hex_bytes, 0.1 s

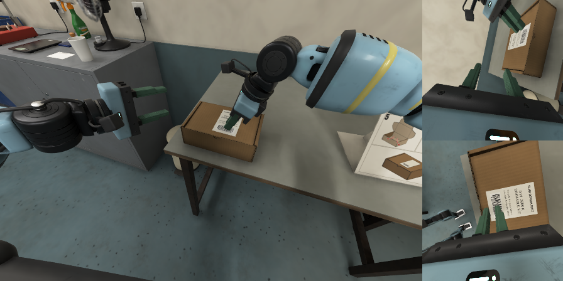R 55 302 353, -36 92 16, 34 -3 94, 13. L -123 221 340, 73 19 66, -7 98 -20, 50. Base. Head 8 47. Camera 1217, 0 73 68, 100 0 0

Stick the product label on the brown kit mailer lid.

7E8803833800800800E267F68047FC8008008008B1800800800800800
